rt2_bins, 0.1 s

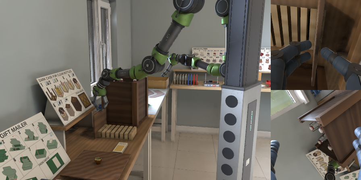R 589 -207 1171, 76 39 -51, -60 13 -79, 126, tips 0 -75 145, 12 74 146, -12 74 146. L 674 318 941, 0 -1 -100, 86 50 0, 16, tips 0 17 146, 12 -16 147, -12 -16 147. Base. Camera -610 1333 1414, 67 -71 -21, -73 -69 -1

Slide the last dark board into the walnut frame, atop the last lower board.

0 128 128 128 128 128 128 0 128 128 128 128 128 128 128 128 128 128 128 124 128 128 128 224 128 128 128 128 128 128 128 128 128 128 128 128
